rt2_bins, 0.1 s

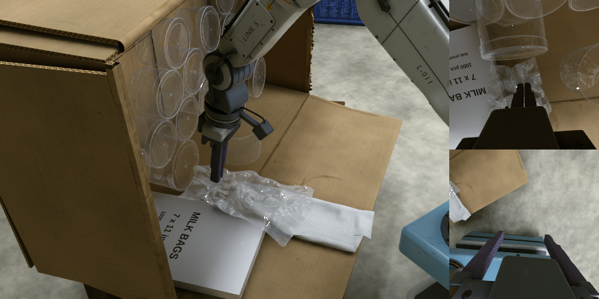R 537 -109 295, 0 0 -100, 0 -100 0, 80. L 727 353 49, 16 9 -98, 51 -86 0, 2. Camera 49 711 668, 70 -39 -59, -53 -84 -7

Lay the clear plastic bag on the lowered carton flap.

0 128 128 128 128 128 128 0 128 127 128 128 128 128 253
